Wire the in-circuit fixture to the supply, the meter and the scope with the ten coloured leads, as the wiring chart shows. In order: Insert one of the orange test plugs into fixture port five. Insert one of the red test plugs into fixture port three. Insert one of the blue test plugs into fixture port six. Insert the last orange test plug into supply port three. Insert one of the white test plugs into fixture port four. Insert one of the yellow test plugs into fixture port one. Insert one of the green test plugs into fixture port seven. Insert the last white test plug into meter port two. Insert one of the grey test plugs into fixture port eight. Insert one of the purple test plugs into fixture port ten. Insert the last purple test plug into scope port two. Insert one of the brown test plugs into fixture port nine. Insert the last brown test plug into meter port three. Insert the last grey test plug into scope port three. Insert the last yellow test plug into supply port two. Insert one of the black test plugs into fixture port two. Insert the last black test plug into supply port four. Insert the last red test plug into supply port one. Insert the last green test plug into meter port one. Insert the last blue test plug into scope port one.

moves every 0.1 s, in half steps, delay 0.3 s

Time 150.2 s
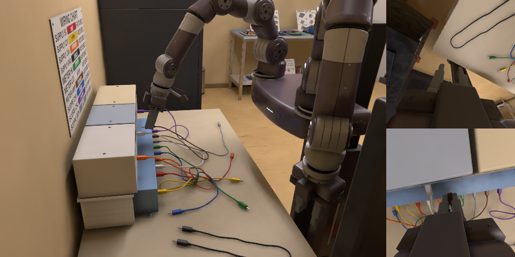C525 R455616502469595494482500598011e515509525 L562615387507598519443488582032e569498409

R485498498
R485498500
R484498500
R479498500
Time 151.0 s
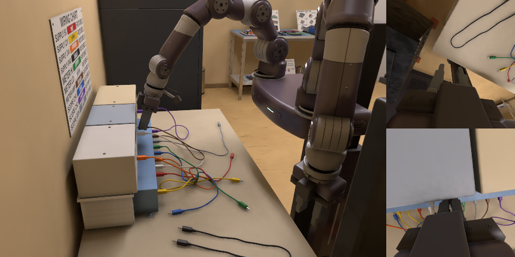C525 R450616501470595494481500598011e511512524 L563615387507598519443488582032e569498409

hold
R490498503
R497498503
R499498504
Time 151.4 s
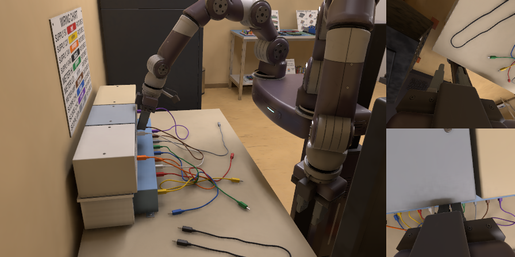C525 R449616501470595494481500598011e511513524 L563615387507598519443488582032e569498409

hold
hold
R501498504499502502519
R505500503
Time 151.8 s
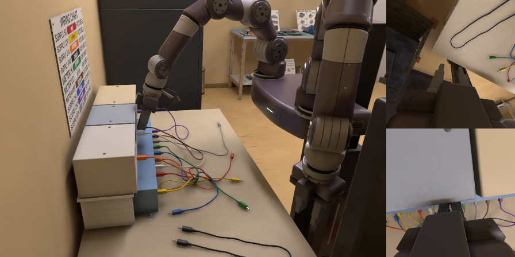C525 R449616501469595494481500598011e511512524 L562615387507598519443488582032e569498409

hold
hold
hold
R502498501
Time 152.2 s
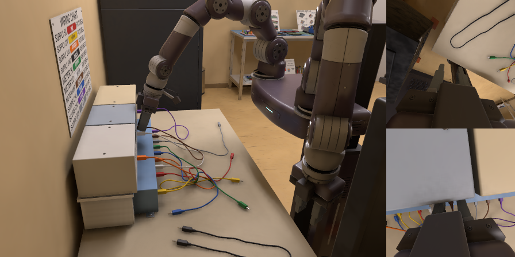C525 R449616501468595494482501598030e512512524 L562615388507598519443488582032e569498409

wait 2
R505492503
R512486505
R526480509499502498500
R538476516499508498500
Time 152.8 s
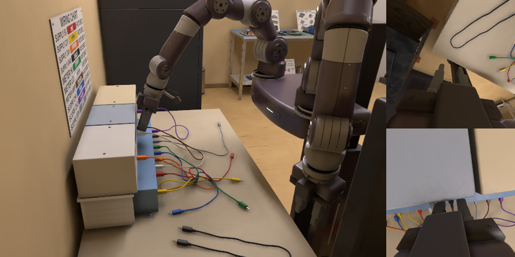C525 R450616501468594494482500598030e512511524 L562615387507598519443488582032e569498409

R554478530497516497500
R568484543496524493500
R582492554495534491500
R588500560495542489500
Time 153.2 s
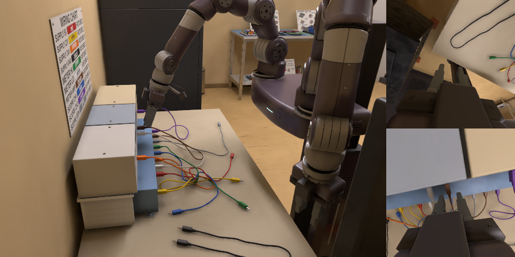C525 R457611504469595494488502599030e518505527 L562615387507598519443488582032e569498409

R592504568495544489500
R590508570495546489500
R587512573497546488500
R580514577497546490500
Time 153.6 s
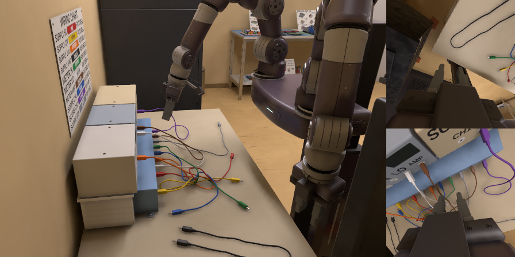C525 R475611516474596499516506598030e527498532 L562615387507598519443488582032e569498409

R573520583498546492500
R567526589500546492500
R562530593500548492500
R558532596500548494500e506512538 Le501500502
